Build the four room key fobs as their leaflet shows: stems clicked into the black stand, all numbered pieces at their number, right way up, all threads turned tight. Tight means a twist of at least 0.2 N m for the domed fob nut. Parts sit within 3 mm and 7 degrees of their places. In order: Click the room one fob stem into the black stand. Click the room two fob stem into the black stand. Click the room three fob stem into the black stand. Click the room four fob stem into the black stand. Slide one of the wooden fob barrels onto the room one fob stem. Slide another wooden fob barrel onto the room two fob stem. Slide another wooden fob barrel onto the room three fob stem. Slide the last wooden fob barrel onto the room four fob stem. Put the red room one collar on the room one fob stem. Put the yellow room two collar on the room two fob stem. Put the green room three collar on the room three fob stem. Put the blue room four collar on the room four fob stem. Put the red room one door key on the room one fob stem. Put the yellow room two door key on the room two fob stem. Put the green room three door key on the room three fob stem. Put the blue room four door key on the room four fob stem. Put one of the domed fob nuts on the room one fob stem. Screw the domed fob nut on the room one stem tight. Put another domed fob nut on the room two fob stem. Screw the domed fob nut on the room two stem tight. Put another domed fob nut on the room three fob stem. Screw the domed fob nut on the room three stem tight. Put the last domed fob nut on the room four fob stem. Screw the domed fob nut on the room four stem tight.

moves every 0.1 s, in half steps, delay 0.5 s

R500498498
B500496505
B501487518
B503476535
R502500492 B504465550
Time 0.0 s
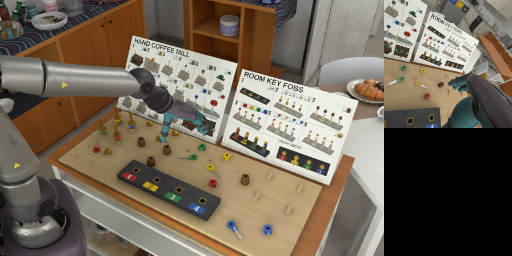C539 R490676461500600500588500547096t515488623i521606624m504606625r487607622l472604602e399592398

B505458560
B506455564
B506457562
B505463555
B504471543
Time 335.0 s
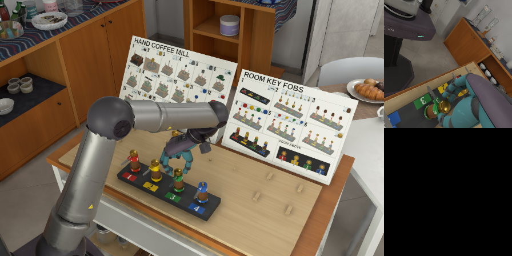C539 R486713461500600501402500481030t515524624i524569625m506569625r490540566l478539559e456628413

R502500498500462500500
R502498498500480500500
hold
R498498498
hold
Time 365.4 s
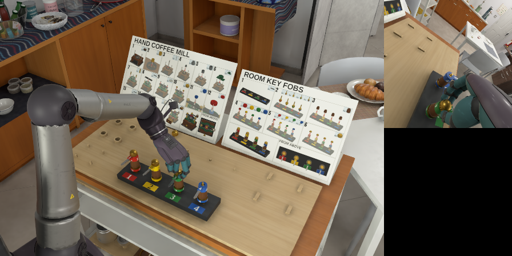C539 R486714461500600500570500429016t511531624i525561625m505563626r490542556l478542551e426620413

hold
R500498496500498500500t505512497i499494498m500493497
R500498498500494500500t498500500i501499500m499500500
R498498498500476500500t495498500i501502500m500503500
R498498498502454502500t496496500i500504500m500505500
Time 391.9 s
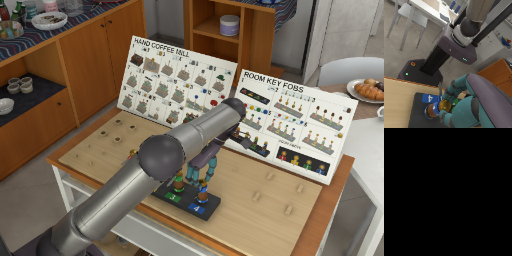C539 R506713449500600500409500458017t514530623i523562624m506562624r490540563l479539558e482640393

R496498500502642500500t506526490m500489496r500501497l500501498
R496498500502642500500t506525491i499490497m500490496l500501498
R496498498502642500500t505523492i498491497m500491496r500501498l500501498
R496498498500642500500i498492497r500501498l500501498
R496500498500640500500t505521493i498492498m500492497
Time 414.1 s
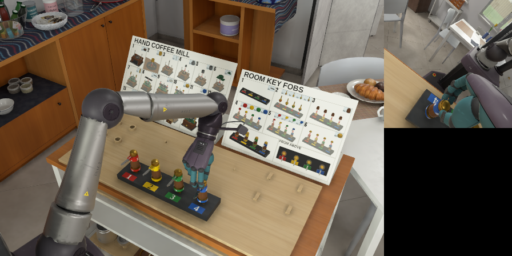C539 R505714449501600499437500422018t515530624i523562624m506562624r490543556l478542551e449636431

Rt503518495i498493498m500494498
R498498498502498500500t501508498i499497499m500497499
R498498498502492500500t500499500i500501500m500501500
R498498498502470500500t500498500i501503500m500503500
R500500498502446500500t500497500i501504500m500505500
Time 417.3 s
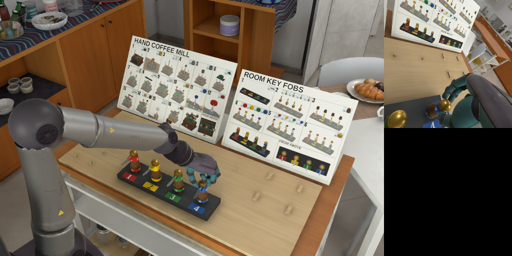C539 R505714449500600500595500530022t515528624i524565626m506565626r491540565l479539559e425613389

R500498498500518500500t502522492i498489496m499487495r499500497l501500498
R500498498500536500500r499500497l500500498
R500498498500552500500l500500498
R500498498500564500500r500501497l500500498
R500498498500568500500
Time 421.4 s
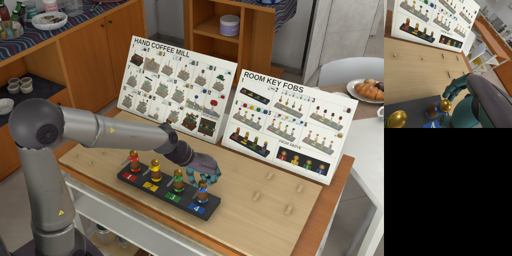C539 R505714449500600500595500531029t515525624i524568625m507569626r490540565l479539559e425613389

R498500498500502500500t501513496i499493498m500493497r500500499l500501499
Rt503523491i498488495m500488495r500500497l500500497
R498500498500502500500t502523492l501500497
R500498498500514500500i498488496m499488496r500500497l501500497
R500498498500530500500r500500497l501501497
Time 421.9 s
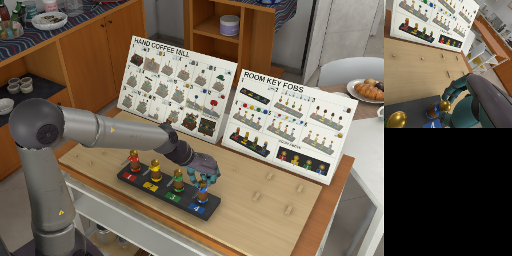C539 R505714449500600500595500530021t515528624i524563626m506565625r490540565l479539559e425613389

R500498498500546500500
R500498498500554500500t504523492m500488495r500500497l500500498
R500498498500560500500t506526490i497487495m500486493r500500497l500500498
R500498496500562500500t508529489i497486495m500485493l500500498
R500498496500564500500t509531487i497485494m499483492r499501498l500501498
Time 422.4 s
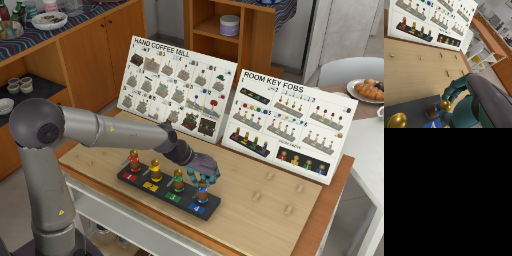C539 R505714449500600500598500522017t514531624i524562625m506563625r491540561l479539555e425613390

R498498496500562500500t510531487
R498498496498548500500t511530488i497486495
R498498496498528500500t512528488i497487495m500484492r500502499l500501499
Rt514527490m501485493
Rt514525490i496487495
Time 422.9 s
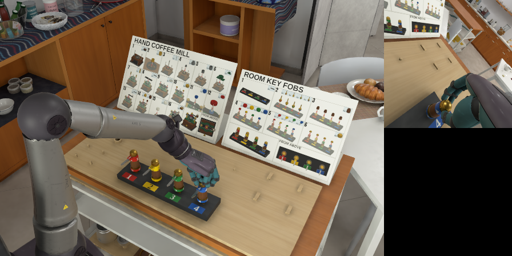C539 R505714450500600500598500479016t510531623i524561625m506564625r491540558l479540552e427615397

Rt514524491r500501499
Rt514523492i496488496m500486494
R500498496t509516495i497492497m500491496
R500498498502500500500t501504499i500497499m500499500
Rt498499499i501500499m500503500r500499500
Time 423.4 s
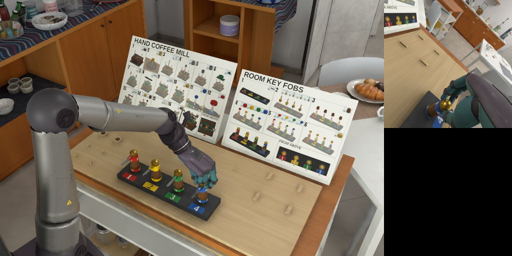C539 R505714449500600500591500459015t509532623i526561625m505564625r490542556l478541551e428616402

Rt499497500i501502500m500505501
Rt500494500i500505500m500507500r500499501l500500501
Rt503494501i499506500r500498503l500499503
Rt504496501i499504500m500502500r500499506
Rt504499501r500499504l501498505
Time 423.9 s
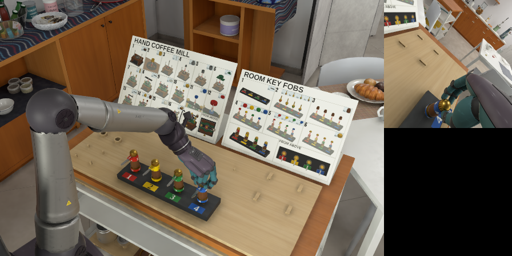C539 R505714449500600500591500459018t510530623i525563625m506564625r490543556l478541551e428616402

Ri499500500r500500503l500499504
Rt502501500r500501504
Rl500500502
hold
Rr500500502l501500502
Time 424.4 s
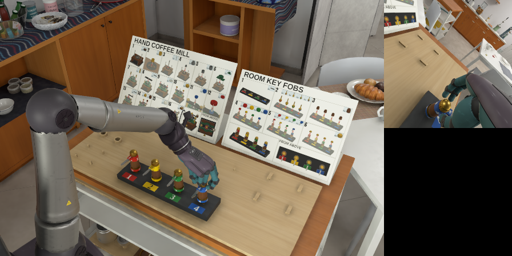C539 R505714449500600500591500459031t513524624i525569625m506570626r490540561l478540554e428616402

hold
Rr500499501
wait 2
R500498498500484500500
R500498498500460500500
R500498496500438500500
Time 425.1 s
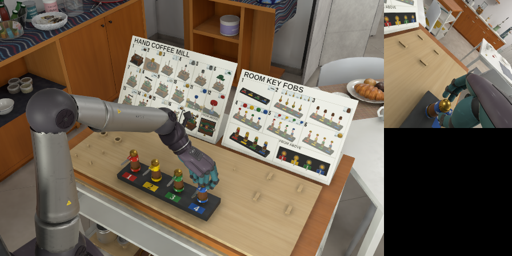C539 R505714449500600500591500459029t515525624i524569625m506569626r490540566l479539559e428616402

R498500496500424500500
R498500496502416500500
R498500498502414500500
R500498498502434500500
hold
R500498498500486498500
hold
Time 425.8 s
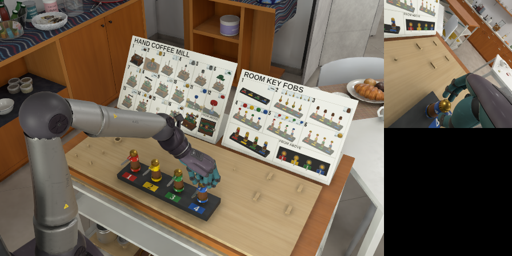C539 R505714449500600499600500495029t515525624i524569625m506569626r490540566l479539559e426614393

hold
hold
Rt500505500i500496500m500494500
hold
Ri500496500m500494499
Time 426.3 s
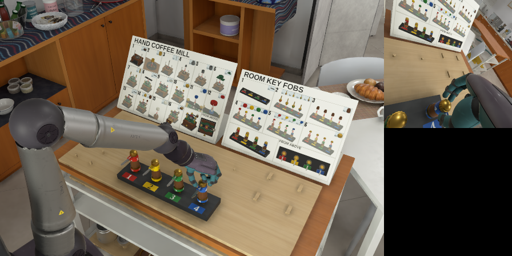C539 R505714449500600500595500530029t515525624i524569625m506569626r490540566l479539559e425613389

R500498498500502500500t500501500i500495500m500499499
Rt500499500
R498498498500502500500t500501500i499500500m500498500
R498500498500502500500t501514496i499495498m500493498r500500499l500500499
R498500498500504500500t502524492i498490496m500488495r500500497l500500497
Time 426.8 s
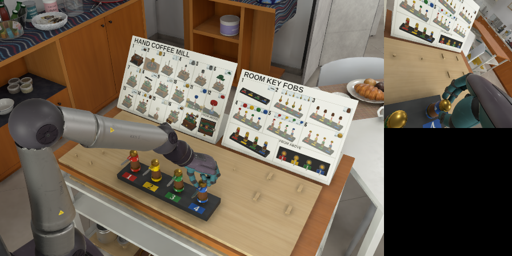C539 R505714449500600500595500530022t515528624i524566625m506565626r490540566l479539559e425613389

R500500498500518500500t502520494
R500498498502536500500t502522493i498489497m500488495r500500497
R500498498500554500500t502522492r500500497l501501498
R500498498500566500500t503523492i498489497m499488495l501501498
R500498498500572500500t505523491i498489496m499487494r500500497l501501498
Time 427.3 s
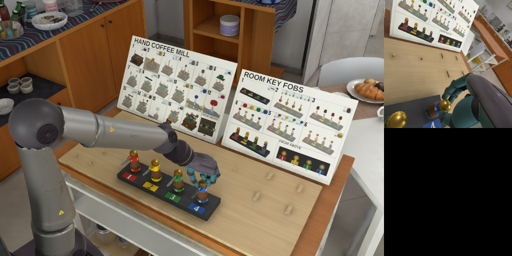C539 R505714449500600500596500529019t515530624i524564625m506564625r490540565l479539558e425613389

R500498496500576500500t507525491i498489496m499486494r500500497l500500498
R500498496500572500500t509528489i498488495m499484493l500500498
R500498496498566500500t510530487i498487495m499483492r499501497l500500498e518514549
R498498496498546500500t512530487l500501498
Rt514529487
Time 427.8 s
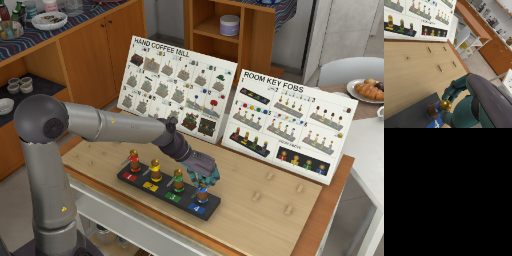C539 R505714449500600500600500491017t511531624i524562625m506564625r491540561l479540554e426614395

Rt514529488i496486495m500486493r500501499
hold
Rt515527489r500502499
Rt515526490i497486495m500487494
Rt508514496i499493498m500493497r500501500
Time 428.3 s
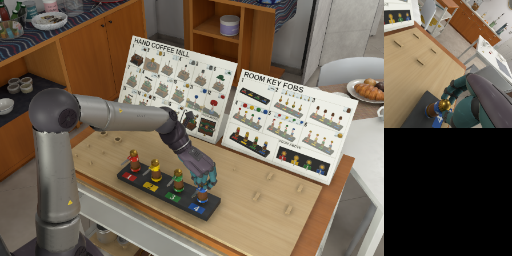C539 R505714449500600499588500452015t509533623i525562625m505562625r490541557l479541551e429617404

Rt499500500i501500500m499500500r500499500
Rt500498500i500502500m500502500
Rt500496500i500504500m500505500r500499500
Rt503493500i499506500m501506500r500499502l500499501
Rt506493501i499506500m501506500r500499506l501497503
Rt505496501i500502500m501503500l500498505
Rt504499501
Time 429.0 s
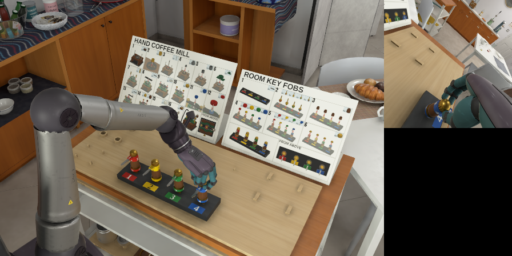C539 R505714449500600499587500451018t507531623i525564625m505563625r490542556l479541551e429617404

Rm500499500r500500502
Ri500499500r500500502l500500502
Rt501501500r500500502
Rr500500502l501500502
Rr500500502l501500502
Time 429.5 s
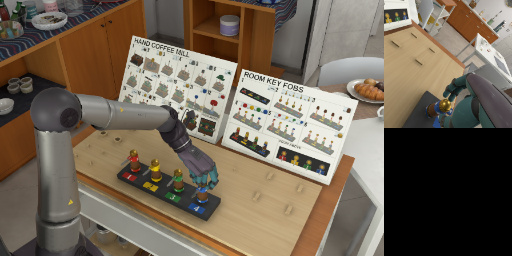C539 R505714449500600500587500451031t513524624i524570625m506570625r490541562l478539556e429617404

hold
Rr500500501
Rl500500501
R500498498502496500500
R500498498502476500500
R500498496500454500500
R498500496500430500500
R498500498500416500500
R498498498502408500500
R498498498502410500500
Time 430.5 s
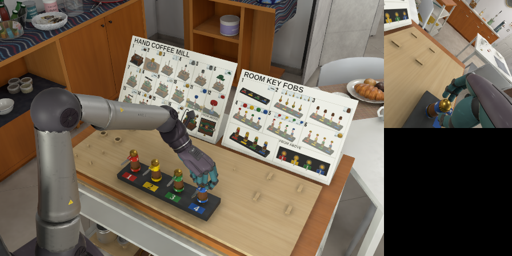C539 R505714449500600500588500453029t515525624i524569625m506569625r490541566l479539560e429616403

R500496498502436498500
R500496498502466498500
hold
hold
hold
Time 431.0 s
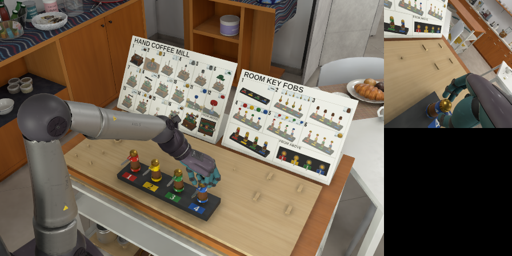C539 R505714449499600500600501506029t515525624i524569625m506569625r490541566l479539560e426614391

hold
R500500498t500505500i500496500m500496500
hold
R500500498500502500500t500505500i500496500m500496500
Rt500505500i500496500m500495500
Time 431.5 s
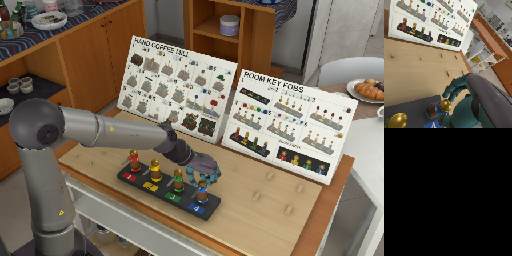C539 R505714449500600500596500527029t515525624i524569625m506569625r490541566l479539560e425613389

R500500498500502500500t500499500i500496500m500501500
R500500498500502500500t500499500i500498500m500501500
Rt501513496i499496498m500494497r500500499l500500499
R500498498500504500500t502526491i498490496m500488495r500500497l501500497
R500498498500518500500t502522493i498491497m500489496
R500498498500536500500t502521492i498491497r500500497
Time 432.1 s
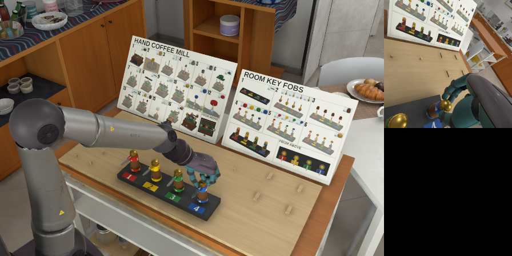C539 R505714449500600500596500526021t515529625i524564625m506565626r490541566l479539560e425613389

R500498498500554500500t502522492i498490497m499488496r500500497l501500497
R502498496500566500500t503524491m499487495
R502498496500572500500t505527490i498488496m499485494r500500497
R502498496500572500500t507528489r500500497l500500498
R500498496498568500500t509531486i497487495m499483492l500500498
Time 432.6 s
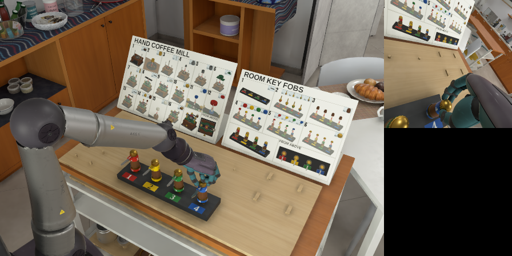C539 R505714450500600500599500517018t514531624i524562625m507565625r490540563l479539557e426614390

R500498494498560500500t511532486r499501497l500501498
R500498494498540500500t513531487
Rl500501499
R498498494500508500500
Rt515529488i497489496m498484493r500501499l500501499
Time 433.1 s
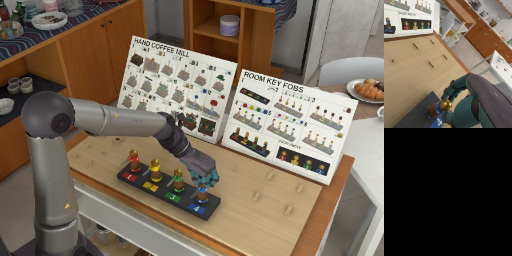C539 R505714450500600500595500468016t509532623i525561624m507565625r491540559l479539553e428616400

hold
Rt516527489i497490496m498485493r500502499
Rt508514496i499495498m500492497r500501500
R500498496t497500500i500499500m501501501r500499500
Rt495498499i500500499m501503500l500499501
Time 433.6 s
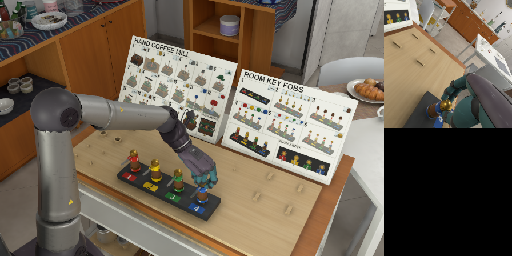C539 R505714450500600500587500452016t509532623i524561624m507565625r490541557l479540552e429617404

Rt496496500i500503500m501505500
Rt500494500i500505500m500506500r500499502l500500502
Rt504495500i499507500m500503500r500500504l500500502
Ri499504501m499500500r500499503l501499505
Rt504500501i499501501r500500506l501499503
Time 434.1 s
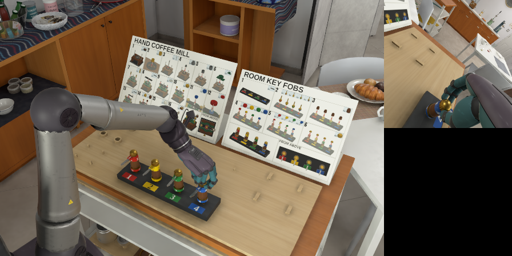C539 R505714449500600500587500451020t510529624i525563625m507566626r490541556l478541551e429617404

Rt503500501
Ri500499500r500500504l500500502
Rr500500502
Rr500500502
Rl500500502
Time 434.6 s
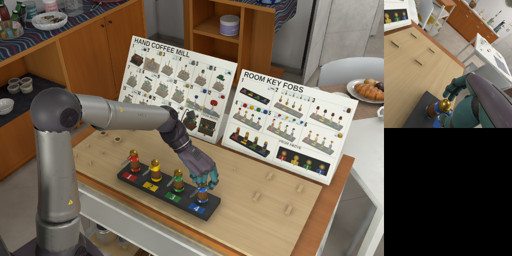C539 R505714449500600500587500451031t513524624i524570625m506570625r490540561l479539556e429617404

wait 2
Ri500501500l501500501
hold
R500492498
R500482498
R496468492
R487458479
R474466461
R461490442500502500500
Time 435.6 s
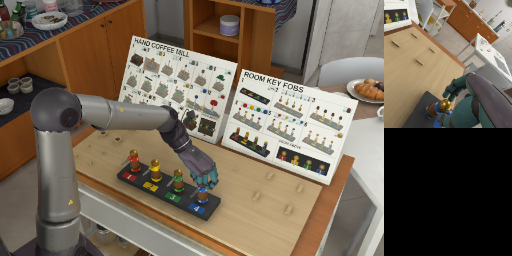C539 R505714449500600500587500451030t515524625i524570625m506569625r490540566l479539560e429617404

R459518440500504500500
R470540455
R483546475
R492542490
R496528496
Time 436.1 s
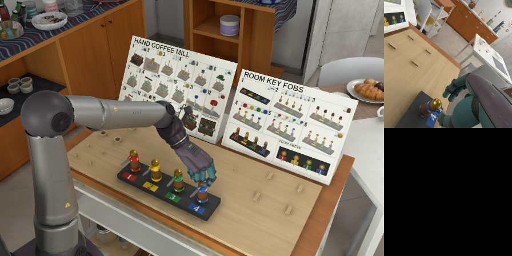C539 R502708444500600500587500451030t515524625i524570625m506569625r490540566l479539560e426614396

R500514498
R500506496
hold
hold
hold
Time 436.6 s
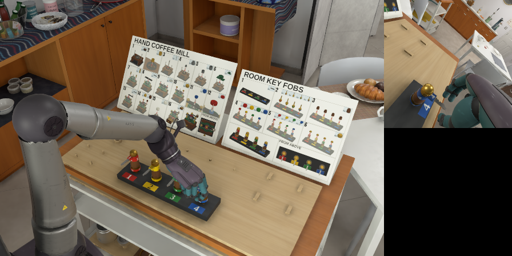C539 R498716439500600500586500450030t515524625i524570625m506569625r490540566l479539560e425614395

R508498492
R517498489
R523498485
R521500487
R517500489
R512498491t500502499
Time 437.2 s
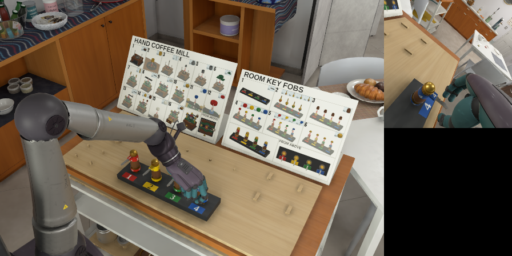C539 R498717438500600500586500450030t515524625i524570625m506569625r490540566l479539560e425614395

R510498490
R508498492t500506499
Rt501508499
R506500494t501510499
Rt501512498
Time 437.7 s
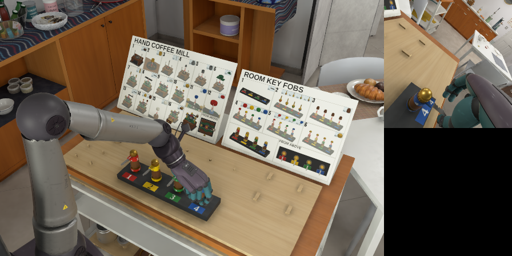C539 R501717436500600500586500450034t515520625i524570625m506569625r490540566l479539560e426615396

Rt501513498
Rt501514498
Rt501515498
Rt501516497
Rt501517497
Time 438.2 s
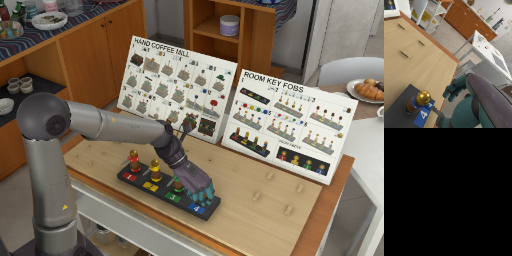C539 R502717436500600500587500450037t515517625i524570625m506569625r490540566l479539560e426615396

R500498498t501517497
R494498502t501518497
R488498503
R484498505t502516496
R488498505
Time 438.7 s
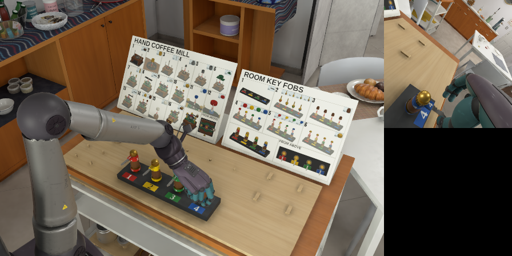C539 R502717436500600500587500450035t515520625i524570625m506569625r490540566l479539560e426615396

R492498502
Rt501507498
Rt501504499
Rt501502500
Rt500501500
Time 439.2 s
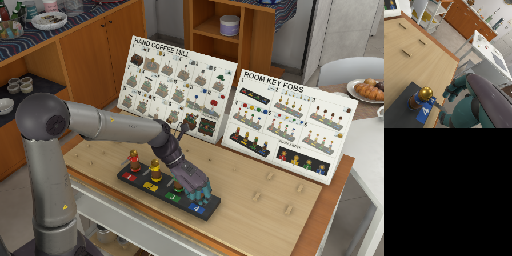C539 R500717437500600500586500450024t515530623i524570625m506569625r490540566l479539560e426614395

Rt500499501
Rt500498501e506500494
Rt500497501
Rt500496501e517498487
Rt499495500
Re521498485
hold
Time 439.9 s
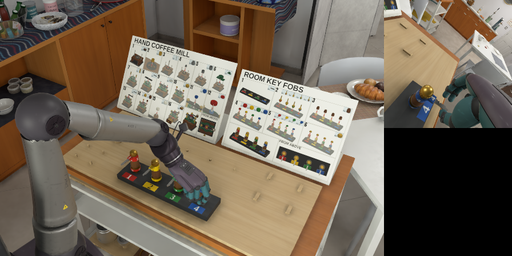C539 R499717437500600500586500450024t516530624i524570625m506569625r490540566l479539560e426614395

Re519500485
hold
Rt500487500i500512500m500512500e517502487
Rt500483500i500516500m500516500
hold
